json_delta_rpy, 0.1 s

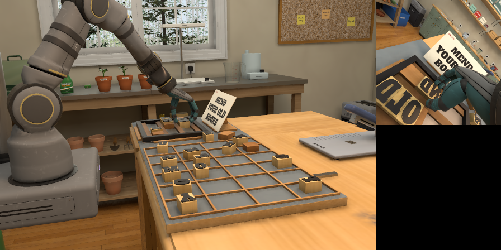R 454 294 49, -1 3 -100, 100 0 -1, 38, tips 12 14 105, 18 65 106, 4 65 106. Base. Camera 224 -803 297, 21 95 -23, 97 -23 -4

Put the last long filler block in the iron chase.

{"arm": {"position": {"x": 1.2, "y": -2.7, "z": 8.2}, "rotation": {"roll": 0.0, "pitch": 0.0, "yaw": -0.5}}}
